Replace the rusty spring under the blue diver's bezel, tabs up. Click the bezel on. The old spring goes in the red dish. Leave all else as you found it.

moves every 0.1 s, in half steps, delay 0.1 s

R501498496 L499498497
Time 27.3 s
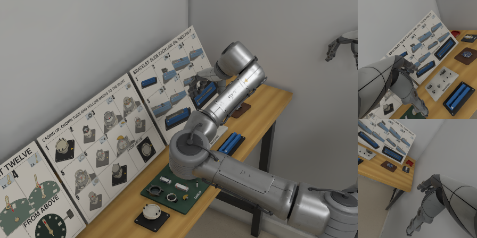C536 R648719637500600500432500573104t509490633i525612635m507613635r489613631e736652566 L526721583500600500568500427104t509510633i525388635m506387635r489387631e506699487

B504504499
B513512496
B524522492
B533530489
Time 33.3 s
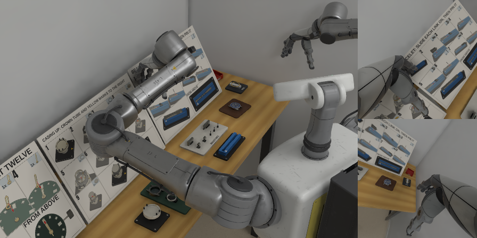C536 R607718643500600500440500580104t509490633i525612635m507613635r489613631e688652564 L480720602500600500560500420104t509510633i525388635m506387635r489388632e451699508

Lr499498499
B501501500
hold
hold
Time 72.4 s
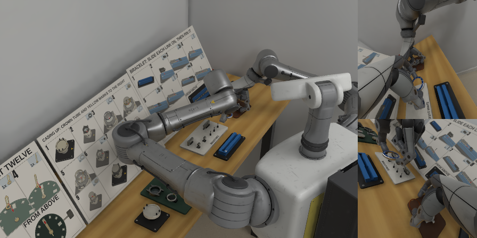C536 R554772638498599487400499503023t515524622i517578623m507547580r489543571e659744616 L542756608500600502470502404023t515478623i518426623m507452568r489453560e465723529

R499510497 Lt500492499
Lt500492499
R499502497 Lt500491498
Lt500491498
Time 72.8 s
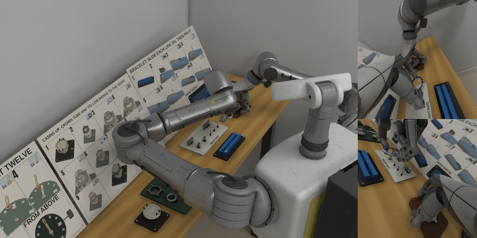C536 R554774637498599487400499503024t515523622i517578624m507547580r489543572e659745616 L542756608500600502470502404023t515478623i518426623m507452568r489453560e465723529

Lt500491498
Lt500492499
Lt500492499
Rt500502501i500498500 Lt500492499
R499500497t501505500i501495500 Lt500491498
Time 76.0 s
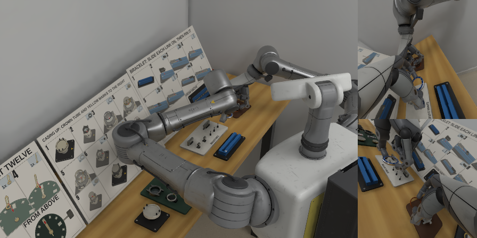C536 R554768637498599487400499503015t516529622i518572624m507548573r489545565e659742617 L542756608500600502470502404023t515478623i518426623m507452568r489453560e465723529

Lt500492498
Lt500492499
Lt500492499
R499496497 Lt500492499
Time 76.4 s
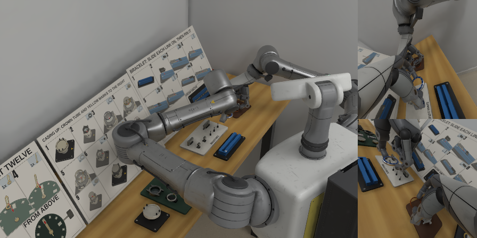C536 R554768637498599487400499503015t516529622i518572624m507548573r489545565e659742617 L542756608500600502470502404023t515478622i518426623m507452568r489453560e465723529

R501486503 Lt500492498
R503476509503502499500 Lt500492498
R508476532507504497500 Lt500492499
R515480553511508498500 Lt500492499
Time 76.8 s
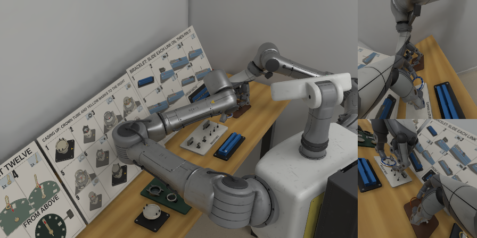C536 R554765640498599488400499504015t516529622i518572624m507548573r489545565e659741617 L542756608500600502470502404023t515478622i518426623m507452568r489453560e465723529

R518484567514510497500
R520484571517510497500
R520484571517510497500
R520486571517510497500
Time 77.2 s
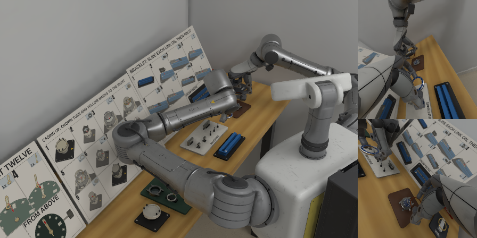C536 R558762653500600496400500510015t516529622i518572624m507548573r489545565e658737618 L542756608500600502471502404023t515478623i518426623m507452568r489453560e465723529

R519486573516510498500
R519484573517510499500
R517486572518512498500i501495498
R514488569517512497500t501505499r500500499
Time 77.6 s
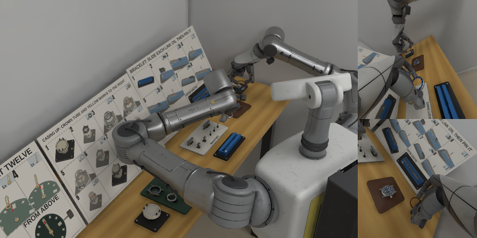C536 R562759672502600509402500518015t516529622i518572624m507548573r489545565e657735619 L542756608500600502471502404023t515478623i518426623m507452568r489453560e465723529

R498492564514508497500i500495498
R482500560511506498500m500500499
R460508553508504498500r500500499
R444512547507502500500
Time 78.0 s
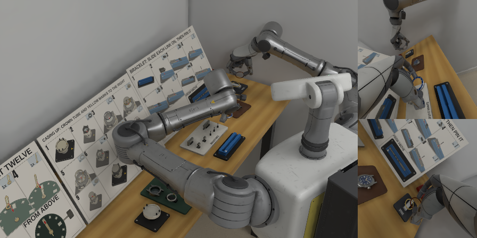C536 R561759687504599516403500524015t516528623i518572624m507548572r489545564e651734621 L542756608500600502471502404023t515478623i518426623m507452568r489453560e465723529

R438516543506502499500
R436516542506502499500
R435516543506502499500
R436516542
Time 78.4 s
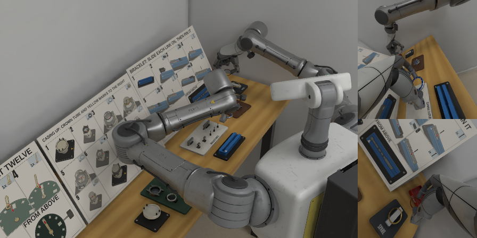C536 R548762697505598518403500525015t516529622i518572624m507548572r489545564e634734624 L542756608500600502471502404023t515478623i518426623m507452568r489453560e465723529

R444516537504502501500
R454514529
R464512522504500501500
R471508514
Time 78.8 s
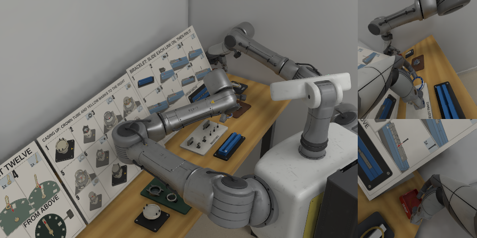C536 R539766705505598519404500526015t516529622i518572624m507548572r489545564e616732625 L542756608500600502471502404023t515478623i518426623m507452568r489453560e465723529

R482506505
hold
R498498496
Rt501504499i501496499m500500501r500500501
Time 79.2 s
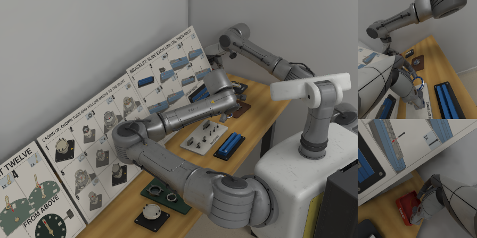C536 R535768708505598520403500526015t516529622i518572624m507548572r489545564e609730624 L542756608500600502471502404023t515478623i518426623m507452568r489453560e465723529

hold
hold
R501498496r500500501
hold
R502498494
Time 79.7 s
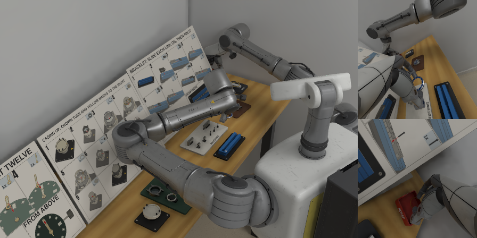C536 R535768708505598521403500526015t516529622i518572624m507548573r489545565e609730624 L542756608500600502470502404023t515478623i518426623m507452568r489453560e465723529

hold
R502496494
hold
hold
R501506496
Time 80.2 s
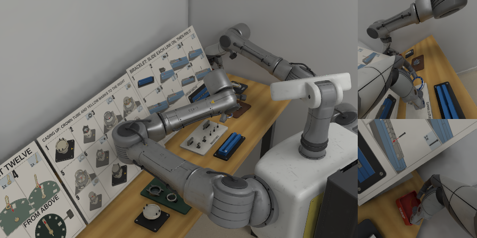C536 R535768707505598521403500526015t516529622i518572624m507548573r489545565e610731624 L542756608500600502470502404023t515478623i518426623m507452568r489453560e465723529

R501514496
R501516496
R501514496
R501512496
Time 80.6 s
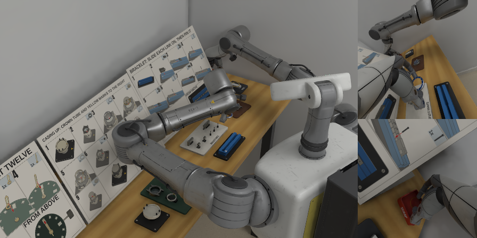C536 R535770707505598520403500526015t516529622i518572624m507548573r489545565e610732624 L542756608500600502470502404023t515478623i518426623m507452568r489453560e465723529

R501510496m500499501
Rt500501500i500499499m500499503r500499502
R501500496t499497500i499504499m500499505r500499504
Rt499493500i499508500m500500506r500499505
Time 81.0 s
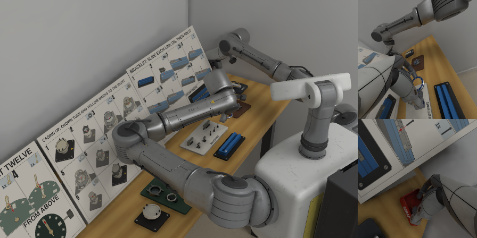C536 R535773707505598521403500526015t516529622i518572624m507547574r489545566e609733623 L542756608500600502470502404023t515478623i518426623m507452568r489453560e465723529

Rt499493500i499508500r500499504
Rt499494500r500500502
Rt499495500m500500501
Rt499495500i499504500
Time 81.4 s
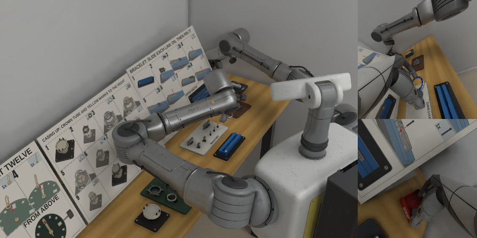C536 R535773707505598521403500526023t515524622i517578623m507547580r489543571e609733623 L542756608500600502470502404023t515478623i518426623m507452568r489453560e465723529

hold
hold
Ri499503501
R501500498
R501498498
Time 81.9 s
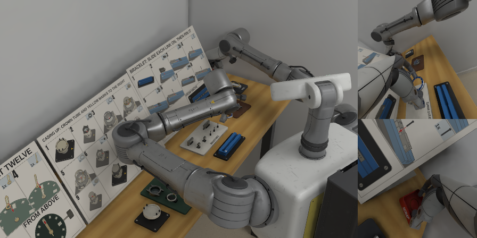C536 R535773707505598521403500526026t515521622i517579623m507547580r489544571e609733623 L542756608500600502470502404023t515478623i518426623m507452568r489453560e465723529

R501498496
hold
Rt500499500i500501500
Rt500503500i500497500m500500498r500500498
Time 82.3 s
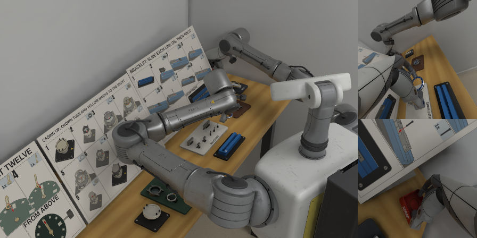C536 R535773707505598521403500526027t515520622i517580623m507547580r489544571e609733623 L542756608500600502470502404023t515478623i518426623m507452568r489453560e465723529

R501496496m500500497r500500497
R501484496t500503500m500500496r500500497
R501470496t500498500i500503500m500500502r500500502
R504462493500502500500i499504500
R507464490499506502500
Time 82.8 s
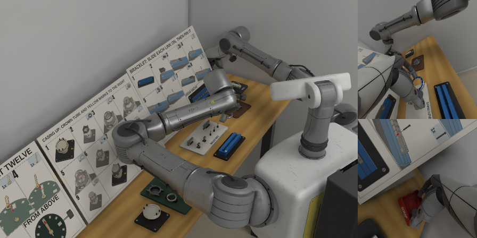C536 R535771707505598520403500526023t515523622i517577623m507547577r489544568e610732624 L542756608500600502470502404023t515478623i518426623m507452568r489453560e465723529

R511474488497516505500
R514486486493528507500e528508502
R518492483492532509500
R522496481492532509500
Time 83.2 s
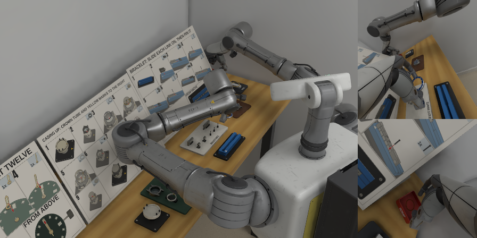C536 R537765706504598517407498538028t515520622i516581623m507547580r489544571e615732624 L542756608500600502470502404023t515478623i518426623m507452568r489453560e465723529

R523498480492534509500
R522496481492534509500
R521496480490534508500
R522498481490532508500
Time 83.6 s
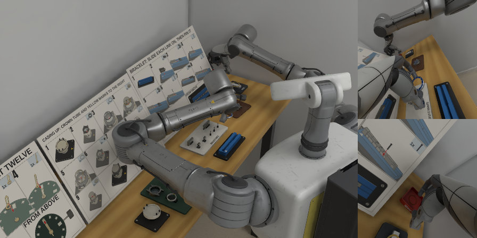C536 R542764702501599511420495560028t515520622i516581623m507547580r489544571e624737624 L542756608500600502470502404023t515478623i518426623m507452568r489453560e465723529

R522498481493532507500
R521498480493532507500
R522498481490534508500
R522496481490534508500
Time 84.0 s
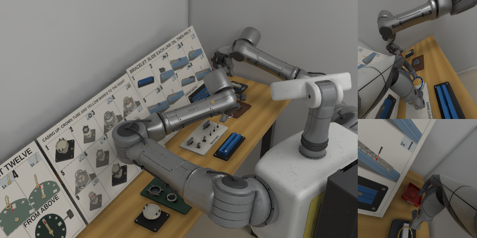C536 R546764698497600504437495578028t515520622i516581623m507547580r489544571e630740623 L542756608500600502470502404023t515478623i518426623m507452568r489453560e465723529

R522498481493532507500
R521498480493532507500
R522500481490534508500
R522500481491532506500e512508496
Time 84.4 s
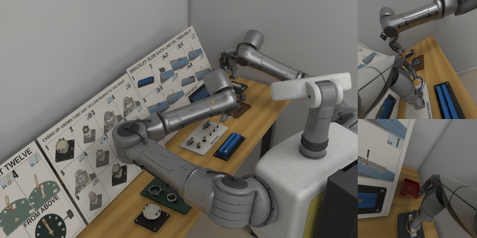C536 R551765694491600500459496591028t515520622i516581623m507547580r489544571e634744622 L542756608500600502470502404023t515478623i518426623m507452568r489453560e465723529

R526506476495520504500
R528508473497508501500
R529508474
R522506478
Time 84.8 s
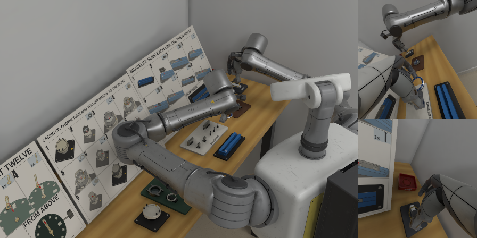C536 R556766690487599497475499597028t515520622i516581623m507547580r489544571e640747620 L542756608500600502470502404023t515478623i518426623m507452568r489453560e465723529

R514504486
R506502492500500500500
hold
hold
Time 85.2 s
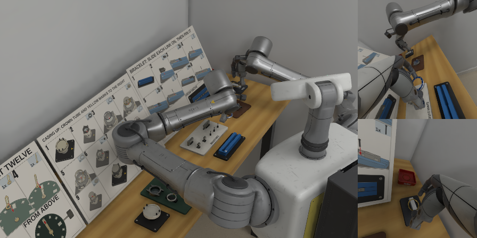C536 R560767687487599497475499597028t515520622i516581623m507547580r489544571e644748619 L542756608500600502470502404023t515478623i518426623m507452568r489453560e465723529

R499496497
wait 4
R498496499
hold
hold
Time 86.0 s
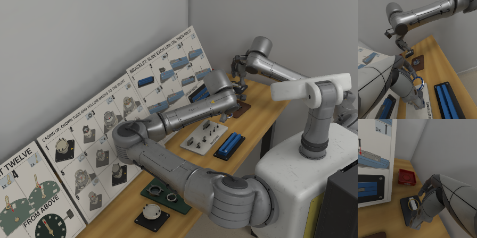C536 R559767687487599497475499597028t515520622i516581623m507547580r489544571e644748619 L542756608500600502470502404023t515478623i518426623m507452568r489453560e465723529

hold
R498504499
R499512502
R499516502
R497512501
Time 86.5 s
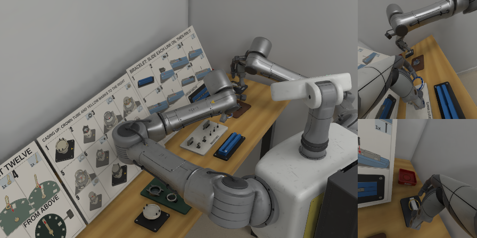C536 R559769688487599497475500597028t515520622i516581623m507547580r489544571e644749619 L542756608500600502470502404023t515478623i518426623m507452568r489453560e465723529

R498510499
R499508497
hold
hold
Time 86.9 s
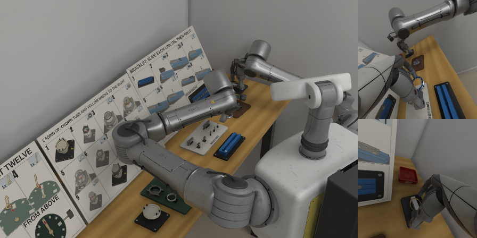C536 R559772688487599497475500597028t515520622i516581623m507547580r489544571e643750619 L542756608500600502470502404023t515478623i518426623m507452568r489453560e465723529

R499498497t500502500i500498500
Rt501505500i501495500
Rt501509500i501492500
Rt501504500i501495500
Rt500504500i500495500
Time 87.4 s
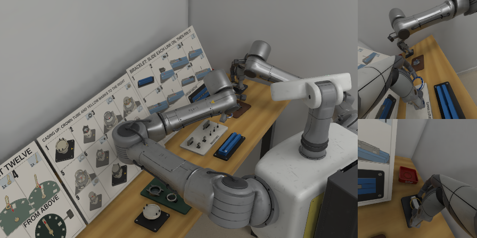C536 R559772688487599497475499597020t516525622i517576623m507547580r489544571e643750619 L542756608500600502470502404023t515478623i518426623m507452568r489453560e465723529

Rt500501500i500499500
Rt500502499i500498499m500500497r500500498
Rr500500497
Rt500503500i500497500m500500496r500500497
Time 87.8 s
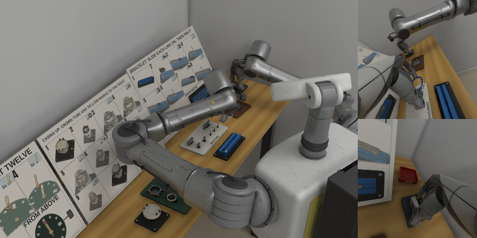C536 R559772688487599497475499597017t516527622i517573623m507547579r489544571e643750619 L542756608500600502471502404023t515478623i518426623m507452568r489453560e465723529

Ri500498500m500500497r500500497
Rm500500497r500501497
Rt500503500i500498500
R499496497
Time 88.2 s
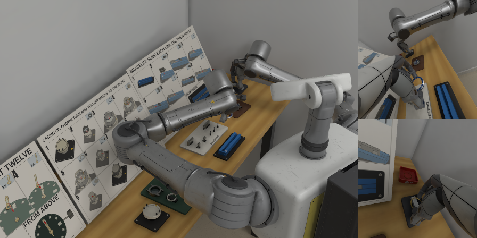C536 R559772688487599497475499597016t516528622i518572623m507547575r489544566e643750619 L542756608500600502470502404023t515478623i518426623m507452568r489453560e465723529

R499494497 Lt502491498i500507498
R499488497t500504499i500497499
R501482496
R500470493500498500500
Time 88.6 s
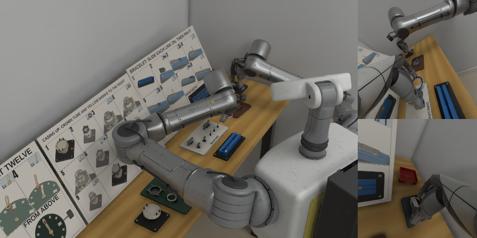C536 R559771688487599497475499597015t516528622i518572624m507547574r489545565e643750619 L542756608500600502470502404023t515478622i517425623m507452568r489453560e465723529

R501464488500494500500
R501472474500482500500
R502486461500470500500
R502494453500464500500
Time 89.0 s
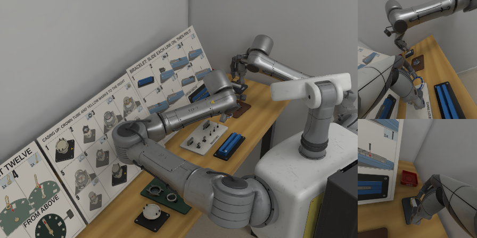C536 R559765684487599496466499594015t516529622i518572624m507547574r489545565e645747619 L542756608500600502470502404023t515478622i517425623m507452568r489453560e465723529

R502496453500464500500
R502498451499464502500
R502496451499464502500
R502498451497464501500
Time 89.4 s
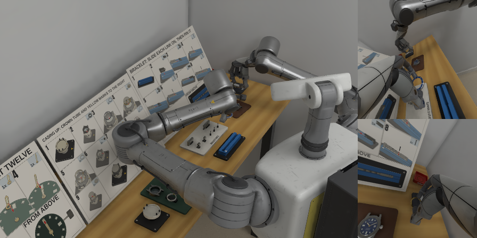C536 R559765676488599494445499583015t516529622i518572624m507547574r489545565e652747618 L542756608500600502470502404023t515478622i517425623m507452568r489453560e465723529

R501498452498464499500
R501498452500464500500
R500500450499464502500
R502504451497474501500
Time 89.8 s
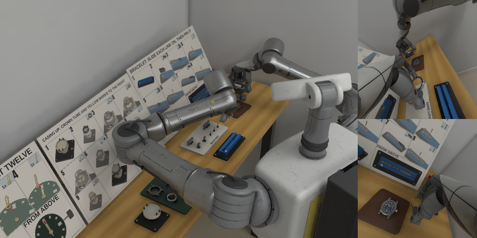C536 R560765665491599491423499564015t516529622i518572624m507547574r489545565e657746616 L542756608500600502470502404023t515478622i517425623m507452568r489453560e465723529

R502508451498486499500
R501510455
R502510465
R502504479
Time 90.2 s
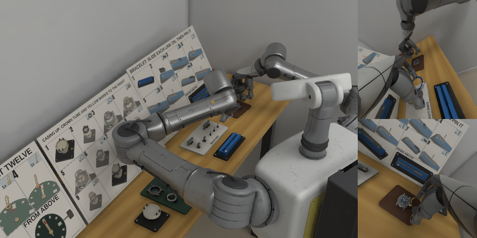C536 R560767655492599490417499556014t516529622i518572624m507547574r489545565e661747614 L542756608500600502470502404023t515478622i517425623m507452568r489453560e465723529

R499502490
R499500494499498502500
hold
R499496497500500500500
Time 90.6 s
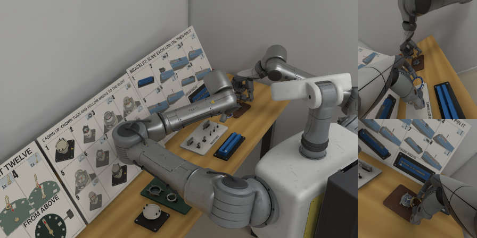C536 R560768654492599489417499555014t516529622i518572624m507547574r489545565e663748613 L542756608500600502470502404023t515478622i517425623m507452568r489453560e465723529

hold
hold
R492498490
R485500483
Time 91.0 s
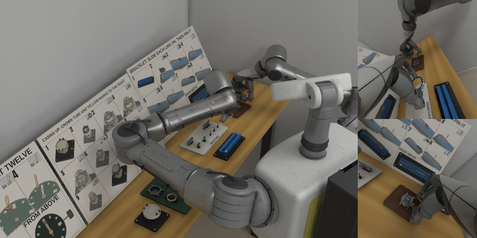C536 R560768654492599489417499556014t516529622i518572624m507547574r489545565e662748614 L542756608500600502470502404023t515478622i517425623m507452568r489453560e465723529

R478502478
R478502478
R485504483
R492510490
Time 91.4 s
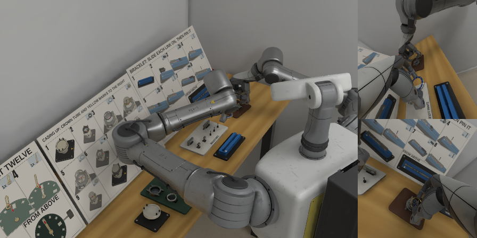C536 R556769650492599489417499556014t516529622i518572624m507547574r489545565e660750614 L542756608500600502471502404023t515478622i517425623m507452568r489453560e465723529

R497512493
R499510497 Lt501492499i501508497
R499508497
R499506497
